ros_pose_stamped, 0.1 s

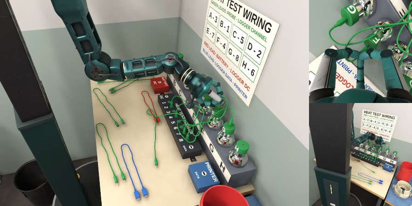R 499 -308 234, 62 -43 -65, 24 90 -37, 0, tips 0 -10 138, 4 2 135, -9 5 138. Base. Camera -55 -745 797, 39 65 -65, 86 -51 1
pose: {position: {x: 0.4989, y: -0.3082, z: 0.2336}, orientation: {x: 0.045, y: 0.908, z: -0.221, w: 0.354}}
gripper: {position: 0.0005}
thumb: {thumb_x: 0.0000, thumb_y: -0.0100, thumb_z: 0.1378}
index: {index_x: 0.0042, index_y: 0.0024, index_z: 0.1346}
middle: {middle_x: -0.0093, middle_y: 0.0054, middle_z: 0.1378}
base: {forward: 0.0000, left: 0.0000, turn_left: 0.000}

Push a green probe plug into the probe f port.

pose: {position: {x: 0.4989, y: -0.3082, z: 0.2275}, orientation: {x: 0.045, y: 0.908, z: -0.221, w: 0.354}}
gripper: {position: 0.0054}
thumb: {thumb_x: 0.0000, thumb_y: 0.0070, thumb_z: 0.1237}
index: {index_x: -0.0118, index_y: -0.0066, index_z: 0.1186}
middle: {middle_x: 0.0107, middle_y: -0.0066, middle_z: 0.1177}
